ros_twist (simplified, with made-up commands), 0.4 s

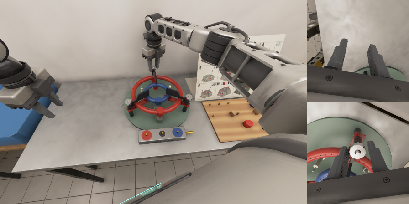R 606 -230 967, 0 0 -100, 32 -95 0, 35. L 435 193 1031, 0 0 -100, 91 -41 0, 38. Base. Head -22 52. Camera 110 -28 1341, 58 -23 -78, -37 -93 0

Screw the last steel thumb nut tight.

right_twist: {linear: {x: 0.000, y: 0.001, z: 0.001}, angular: {x: 0.00, y: 0.00, z: 1.50}}
right_gripper: {position: 0.035}
left_twist: {linear: {x: 0.000, y: 0.000, z: 0.000}, angular: {x: 0.00, y: 0.00, z: 0.00}}
left_gripper: {position: 0.038}
cmd_vel: {linear: {x: 0.000, y: 0.000}, angular: {z: 0.000}}
head: {pan: 0.00, tilt: 0.00}
